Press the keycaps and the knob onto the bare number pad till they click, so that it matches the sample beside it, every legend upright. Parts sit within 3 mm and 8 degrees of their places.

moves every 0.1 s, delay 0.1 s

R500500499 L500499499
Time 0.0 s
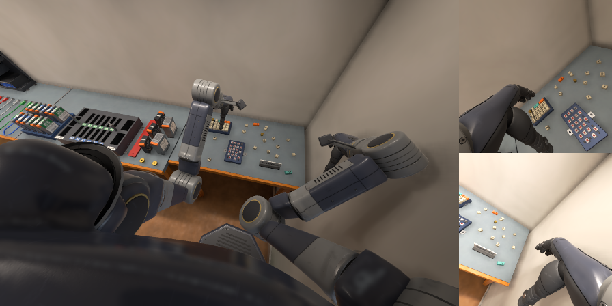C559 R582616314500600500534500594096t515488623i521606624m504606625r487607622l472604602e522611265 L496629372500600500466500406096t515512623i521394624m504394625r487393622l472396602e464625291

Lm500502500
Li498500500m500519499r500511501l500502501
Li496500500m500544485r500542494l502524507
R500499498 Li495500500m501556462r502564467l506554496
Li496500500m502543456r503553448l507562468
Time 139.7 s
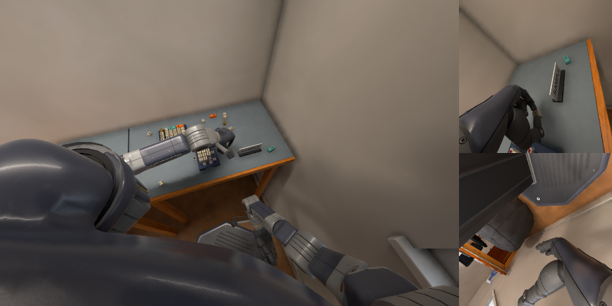C559 R543696237534473410512596476096t515488623i521606624m504606625r487607622l472604602e554629247 L492647340504600506454507411005t518468607i518441609m506456566r490459559l479459553e406609281

L470501476499454501500e523529467
L480506483499457501500e527524490
L488511489499465502500e526519501
L494512493499476502500
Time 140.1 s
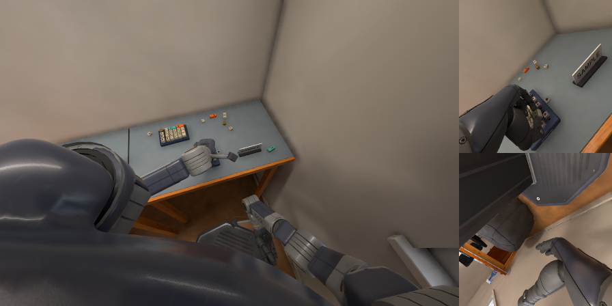C559 R543696237534473410512596476096t515488623i521606624m504606625r487607622l472604602e554629248 L481647332501600507509506401005t518468607i518441609m506456566r490459559l479459553e412617273

L498508496
hold
L499500499500500501500
L500500499
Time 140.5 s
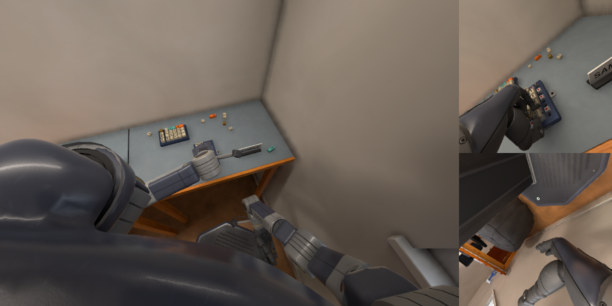C559 R543696237534473410512596476096t515488623i521606624m504606625r487607622l472604602e554629248 L479651331498600506530506405005t518468607i518441609m506456566r490459559l479459553e417620272

hold
L501500499500499500500
L501501499500495500500
L501502499500494500500
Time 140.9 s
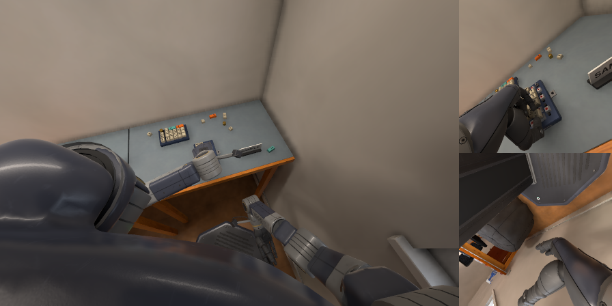C559 R543696237534473410512596476096t515488623i521606624m504606625r487607622l472604602e554629247 L479651331498600506532506405005t518468607i518441609m506456566r490459559l479459553e419621272

L501504499
L500505499500499500500
L500505499
L500503499
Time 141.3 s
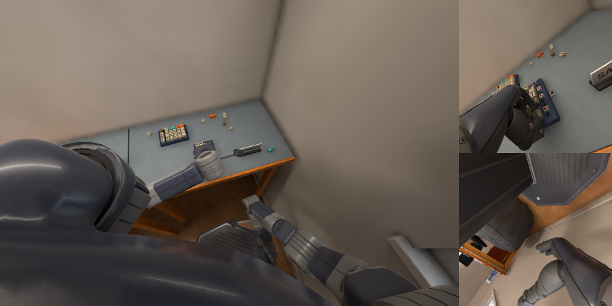C559 R543696237534473410512596476096t515488623i521606624m504606625r487607622l472604602e554629247 L479653331498600505536506407005t518468607i518441609m506456566r490459559l479459553e420622272

hold
hold
Lt500498499i501505498
Lt500499499i500502499
Lt500501500i500499500
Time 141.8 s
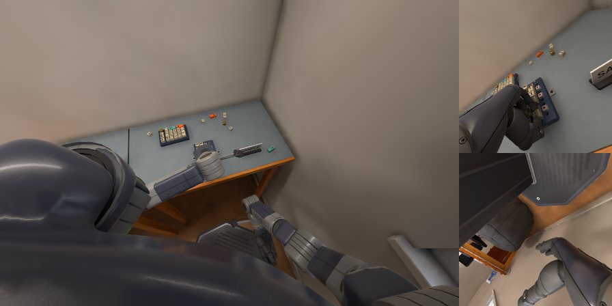C559 R543696237534473410512596476096t515488623i521606624m504606625r487607622l472604602e554629247 L479654331498600505536506407005t518468607i518441609m506456566r490459559l479459553e420622272

Lt500502500i500498500
Lt500503501i500497500
Lt500503500
Lt500499499i500497499m500501503r500500502l500500502
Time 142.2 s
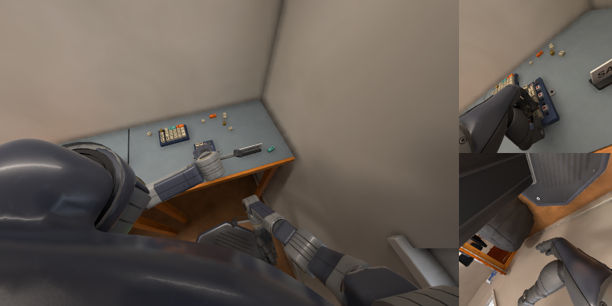C559 R543696237534473410512596476096t515488623i521606624m504606625r487607622l472604602e554629247 L479653331498600505536506407009t518471608i518438609m506456566r490459559l479459553e420622272

L500499499m500501505
L500498499i500499499m500500506
L500494499497500499500m500500505r500500502l500500502
L500491499495500498500r500500502
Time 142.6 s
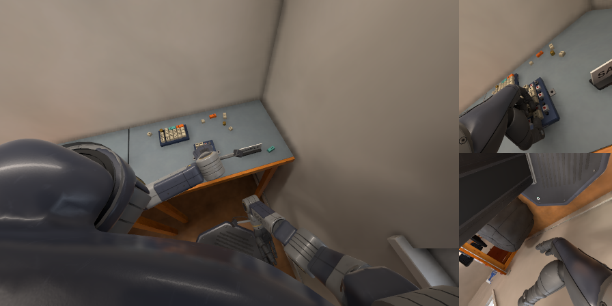C559 R543696237534473410512596476096t515488623i521606624m504606625r487607622l472604602e554629247 L479653331498600505536505407008t518470606i518436608m506456571r490459561l478459555e420622272

L501492499496500498500m500500502r500500502
Lr500500502l500500502
Lm500500501r500500502
Lr500500502
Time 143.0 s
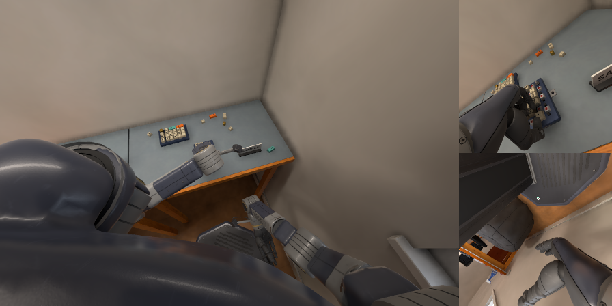C559 R543696237534473410512596476096t515488623i521606624m504606625r487607622l472604602e554629247 L479651330500600500537500407008t518469606i518436608m506457574r490459564l478459558e422623271

Lt500497500i500503500r500501502l501502502
L500500499t500495500i500505500
Li500505500l501501501
Li500505500
Li501505500
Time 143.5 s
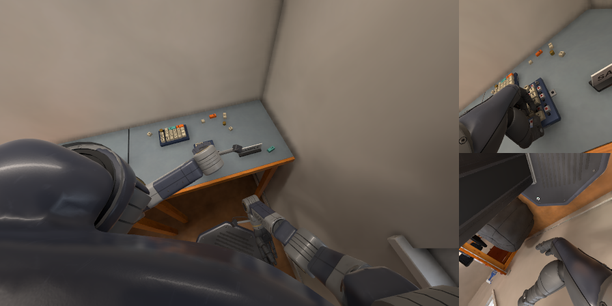C559 R543696237534473410512596476096t515488623i521606624m504606625r487607622l472604602e554629247 L479651330500600500537500407001t518465606i518441608m506457574r490460566l479461560e422623271

Li501505500
Lt500498500i501505500
Li500505500
Lt500497500
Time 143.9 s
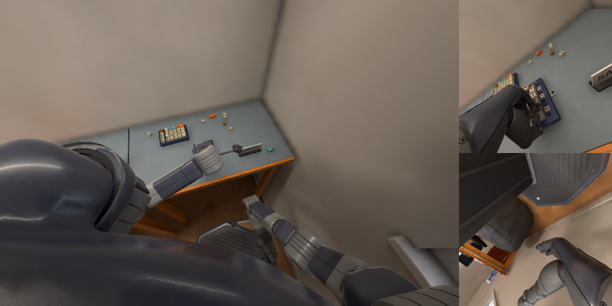C559 R543696237534473410512596476096t515488623i521606624m504606625r487607622l472604602e554629247 L479651330500600500537500407000t518464606i519446608m506457574r490460566l479461560e422623271

Lt500496500
hold
L500500499t499496500i500501499
L500501499t500499499i501502498
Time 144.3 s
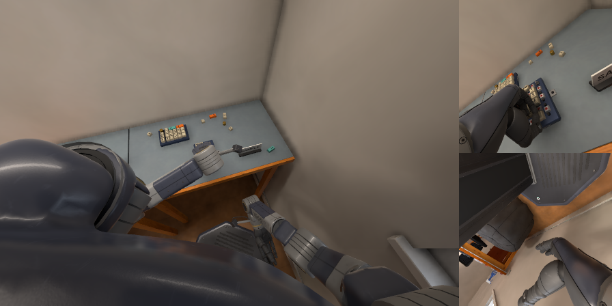C559 R543696237534473410512596476096t515488623i521606624m504606625r487607622l472604602e554629247 L479651330500600500537500407000t518460607i519448609m506457574r490460566l479461560e422623271

L500501499t500498498i501503498m500500498r500499498l500500498
L500501499m500500497r500500497l500500497
L500501499m500500497r500500497
L500501499m500500497r500500497l501500498
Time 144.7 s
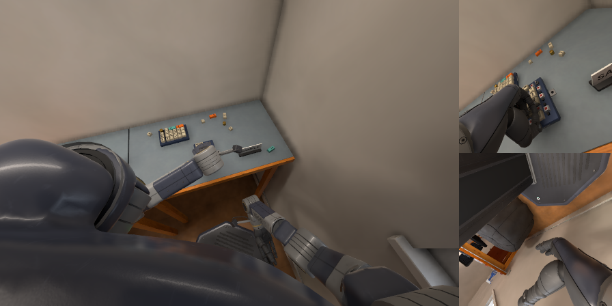C559 R543696237534473410512596476096t515488623i521606624m504606625r487607622l472604602e554629247 L479651330500600500537500407000t518460606i520449608m506457572r490460564l479461558e422623271

L500501499m500500497l500499498
L500503499r500499498
L501507499
L501511499
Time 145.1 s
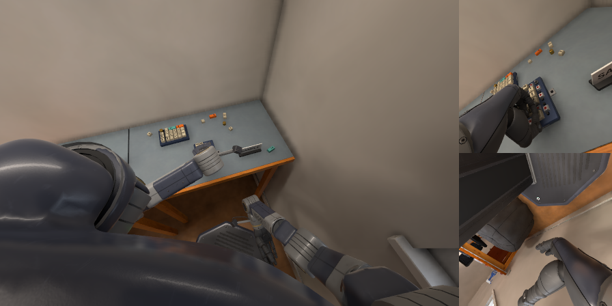C559 R543696237534473410512596476096t515488623i521606624m504606625r487607622l472604602e554629248 L479653330500600500537500407000t517460606i520449607m506457569r490459561l478460555e421623271

L501515498t500497499i500503499
L501519498t501495499i500504499m500499498r500499498l501500499
L501520498m500500497r500499497l501499498
hold
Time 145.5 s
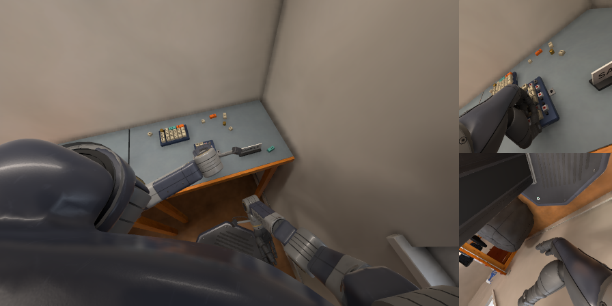C559 R543696238534473410512596476096t515488623i521606624m504606625r487607622l472604602e554629249 L479654332501600503537502407000t517460603i520449604m506456568r490459560l479460555e420622272

Lt501496501m500500497r500499497l500499498
hold
L500517498l500500499
L500505499t501500502i500499502m500500501r500500501
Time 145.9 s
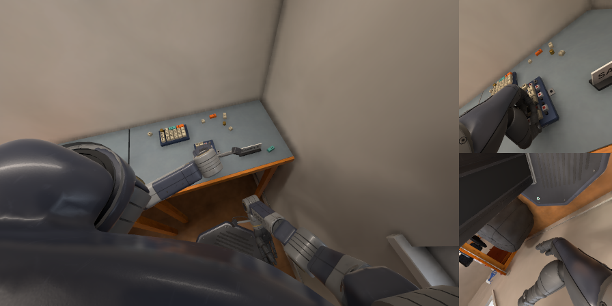C559 R543696238534473410512596476096t515488623i521606624m504606625r487607622l472604602e554629249 L479654332501600503537502407000t517460603i520449604m506456564r490458557l478459552e419622272

L500491500497501502500t500508505i498489504m500502504r500502503l501502503
L499487507499505501500t499515502i497481503m500501508r500502507l501502506
L496488516500511501500t499514500i497482501m500500505r500501504e495496503
L492493531501521501500t500511500m500499506r500500503l500501504e482488507
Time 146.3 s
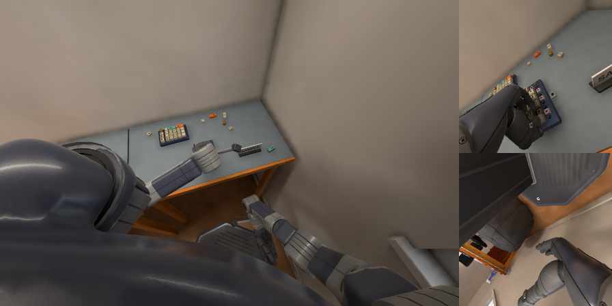C559 R542696237534473410512596476096t515488623i521606624m504606625r487607622l472604602e554629247 L478650334500600500529500404012t517472606i517433608m506457571r490460563l479461557e420622272

L490496546501531500500r500500502
L487499559502537500500i500499500l500500502
L485500566502539499500t500501500r500500502
L486501563502536498500r500500502e469455538
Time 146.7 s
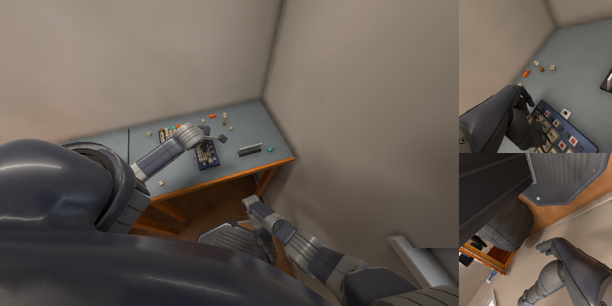C559 R543696237534473410512596476096t515488623i521606624m504606625r487607622l472604602e554629247 L473650358499600501478500402020t517477607i517429608m506457574r490460565l479461559e407610282

L488501556503531498500
L489502551503528498500
L490504545502527498500
L490506542502526499500
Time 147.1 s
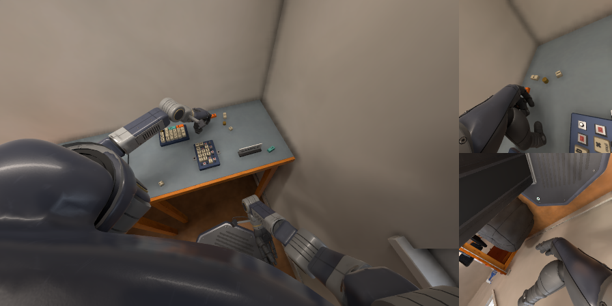C559 R543696237534473410512596476096t515488623i521606624m504606625r487607622l472604602e554629247 L468651380502600502439503421020t517477606i517429608m506457574r490460566l479461560e402593298

L492509536502523499500
L495513528502518498500
L497513517502512499500
L499507507501506500500
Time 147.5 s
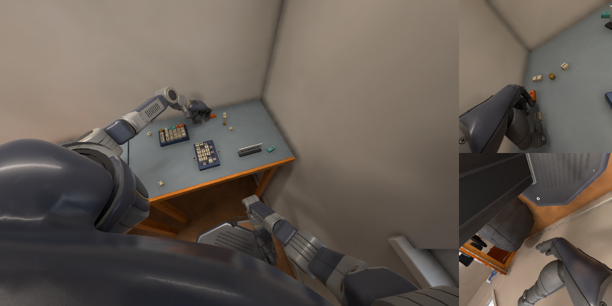C559 R543696237534473410512596476096t515488623i521606624m504606625r487607622l472604602e554629247 L465656393505600503421506439020t517477606i517429608m506457574r490460566l479461560e409593307

L500501500
hold
hold
hold
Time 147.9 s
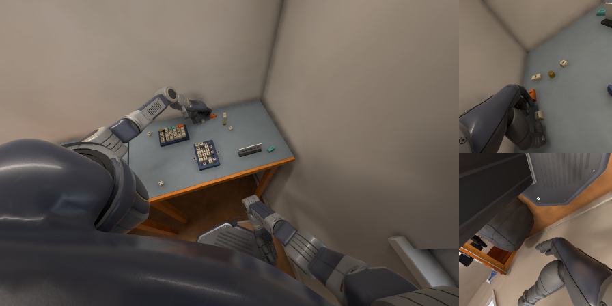C559 R543696237534473410512596476096t515488623i521606624m504606625r487607622l472604602e554629247 L465657394505600503419506442020t517477606i517429608m506457574r490460566l479461560e412594309

L501503499t500497500i500503500
L501506499t500495500i500505500
L501505499
L500502499i501505500
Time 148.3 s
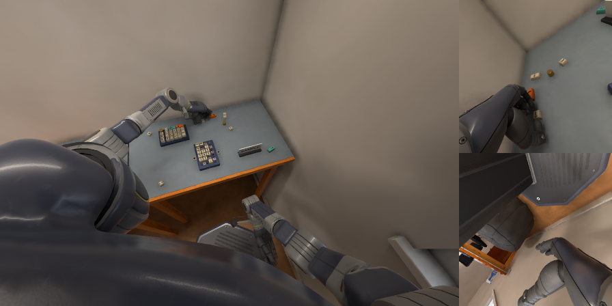C559 R543696237534473410512596476096t515488623i521606624m504606625r487607622l472604602e554629247 L465659394505600503419506442015t517474607i517432608m506457574r490460566l479461560e412595309

Li501505500
Lt501499500i501505500
Lt500498500i500505500
Lt500497500i500505500
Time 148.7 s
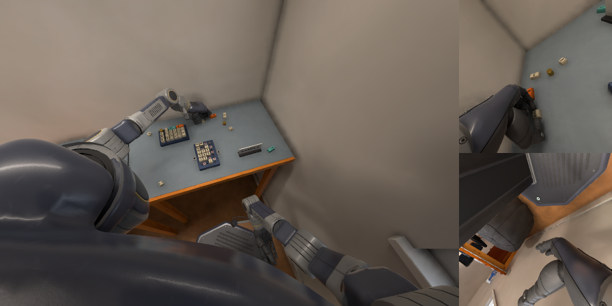C559 R543696237534473410512596476096t515488623i521606624m504606625r487607622l472604602e554629247 L465659394505600503419506442010t517472607i518438608m506457574r490460566l479461560e412595309

Lt500496500i500505500
Lt500496500i500505500
Lt500500499i500501499
Lt501498498i501503498m500500498r500500498l500500498
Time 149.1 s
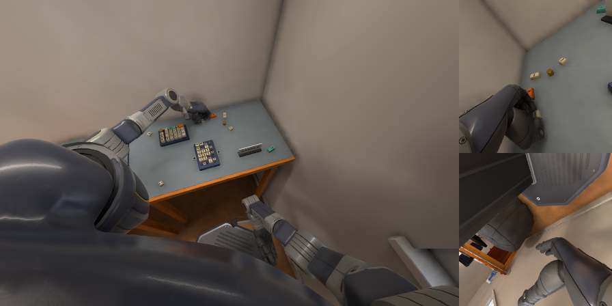C559 R543696237534473410512596476096t515488623i521606624m504606625r487607622l472604602e554629247 L465659394505600503419506442006t517469607i518441609m506457574r490460566l479461560e412595309

L501499499m500500497r500500497
L501496497t500496498i500504498m500500497l501500497
L502491488500499500500t499497499i500504498m500500497r500500497
L502487476500497500500m500500497r500500497l501500497e481496483
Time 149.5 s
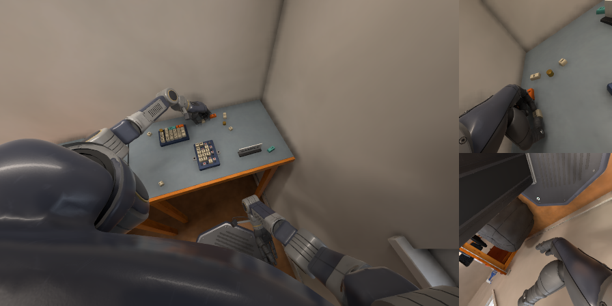C559 R543696237534473410512596476096t515488623i521606624m504606625r487607622l472604602e554629247 L465658392505600503419506441005t518469607i518441608m507457571r491460563l479461557e411595307

L503484460500493500500i501505498m500500497e471495471
L504482448500489500500e467495462
L504484445500482500500m500499498r499499498l500499499e472499459
L505485447500477500500e483508458
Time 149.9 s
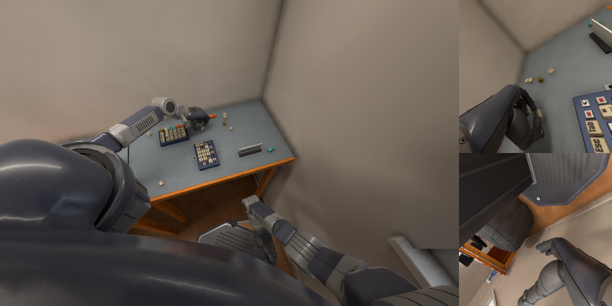C559 R543696237534473410512596476096t515488623i521606624m504606625r487607622l472604602e554629247 L467651372504600505431506428005t518469607i518441609m507456568r490460560l479461555e398593292

L507487452499472500500e496523457
L506490459499467500500e512537459
L504493465500463500500
L502496471500456500500
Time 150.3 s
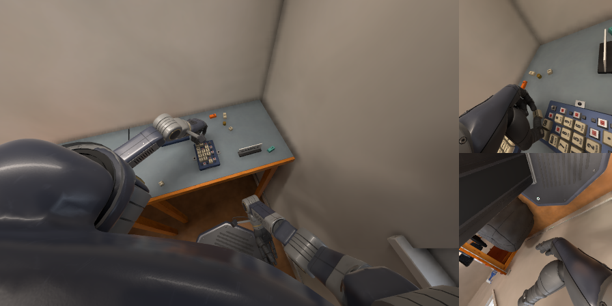C559 R543696237534473410512596476096t515488623i521606624m504606625r487607622l472604602e554629248 L469647354502600506471506405005t518469607i518441609m507455567r490459559l479460554e402608273

L501500477500452500500
L501507484500456501500e550536495
L501513490499464501500e542525501
L501511494498479501500e526514501
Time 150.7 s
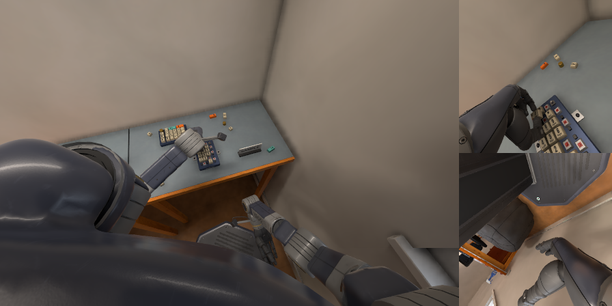C559 R542696237534473410512596476096t515488623i521606624m504606625r487607622l472604602e554629248 L468649348499600507533507406005t518469607i518441609m507455567r490459559l479460554e421623269

L500505496499493501500e511506501
Le502502500
hold
L501500499
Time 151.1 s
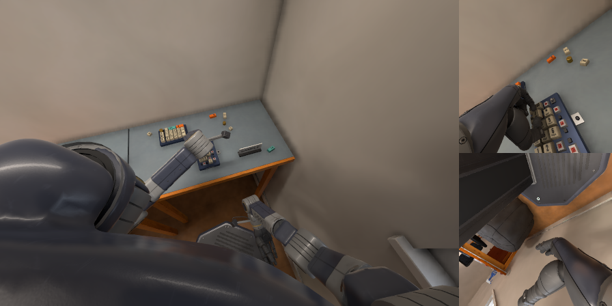C559 R543696237534473410512596476096t515488623i521606624m504606625r487607622l472604602e554629247 L468650347498600506539506408005t518469607i518441609m507455567r490459559l479460554e424624269

L501501499500497500500
L501501499500495500500
L501503499
L500504499500499500500
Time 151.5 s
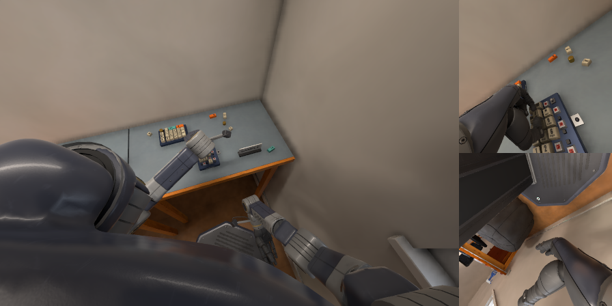C559 R543696237534473410512596476096t515488623i521606624m504606625r487607622l472604602e554629247 L469651347497600506543506410005t518469607i518441609m507455567r490459559l479460554e426625269

L500503499
L500503499
hold
hold
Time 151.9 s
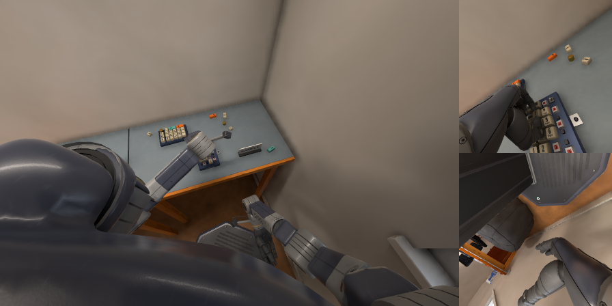C559 R543696237534473410512596476096t515488623i521606624m504606625r487607622l472604602e554629247 L469652347498600506543506410005t518468607i518440609m507455567r490459559l479460554e426625268

Lt500499499i501504498l500500499
Li500501499l500500499
Lt500501500i500499500l500500501
Lt500503500i500498500l500500501
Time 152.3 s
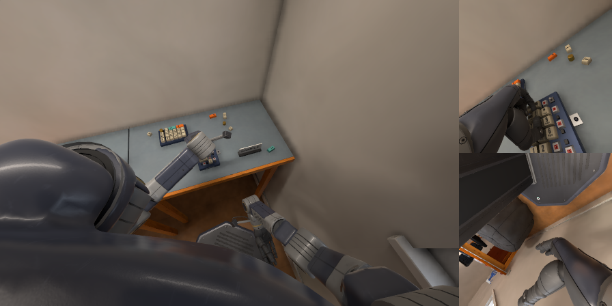C559 R543696237534473410512596476096t515488623i521606624m504606625r487607622l472604602e554629247 L469653347498600506543506410006t518468606i518440609m507455567r490459559l478460554e426625268

Li500497500
hold
Lt500502501
L500499499t500502501
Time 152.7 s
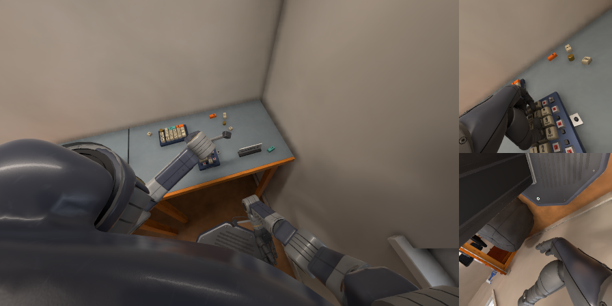C559 R543696237534473410512596476096t515488623i521606624m504606625r487607622l472604602e554629247 L469653347498600506543506410009t518470606i518437609m507455567r490459559l478460554e426625268

L500498499t500503501
L500495499497500499500t500503501
L500493499495500498500t500501501
L501495499496500498500t500498500i500499500m500501503r500500502l501500502
Lt500497499i500500499m500501505r500501505
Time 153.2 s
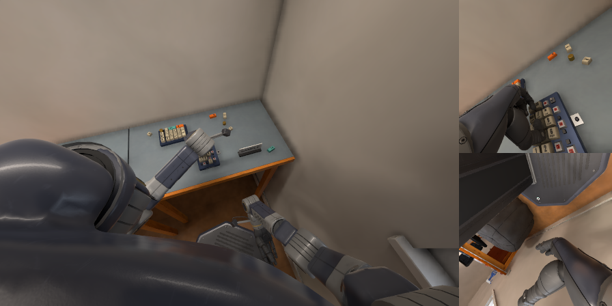C559 R543696237534473410512596476096t515488623i521606624m504606625r487607622l472604602e554629247 L469651347499600501543501410011t518472607i518437609m507455567r490459559l478460555e428626270

Lt500497499m500500505l500500503
Lm500500504r500501504
Lt500496500i500504500m500500503r500500503l500501503
Lt500496500i500505500l501501502
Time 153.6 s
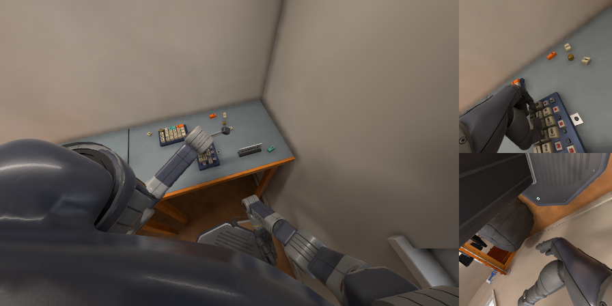C559 R543696237534473410512596476096t515488623i521606624m504606625r487607622l472604602e554629247 L469651347500600500543500410008t518469606i518437608m507456572r490460565l478460558e428626270

L501500500i500505500
Lt500497500i501505500
L501500499i501505500
L501501499t500498500i501505500
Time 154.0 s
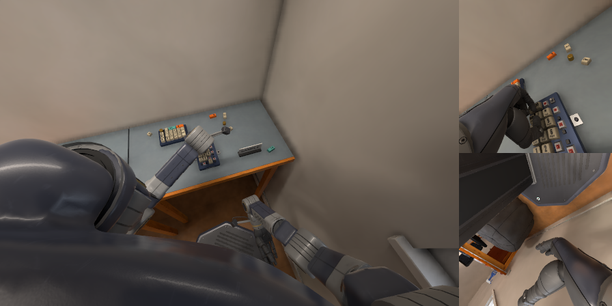C559 R543696237534473410512596476096t515488623i521606624m504606625r487607622l472604602e554629247 L469651347500600500543500410000t518465606i519443608m507457574r490460566l479461559e428626270

Lt499498500i500505500
Lt500497500
L500501499t500497500
L500502499t500496500
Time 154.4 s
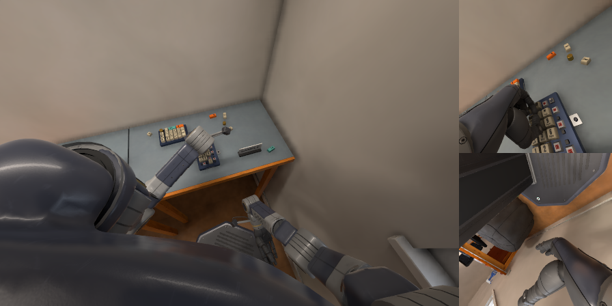C559 R543696237534473410512596476096t515488623i521606624m504606625r487607622l472604602e554629247 L469651347500600500543500410000t517462607i519448608m507456574r490460566l479461559e428626270

L500503498t500495500
L500507498t500500499i500501499
L500512499t501498498i501503498m500500499r500500499l500500499
L500516499t501497498i501505498m500500497r500500497l500500497
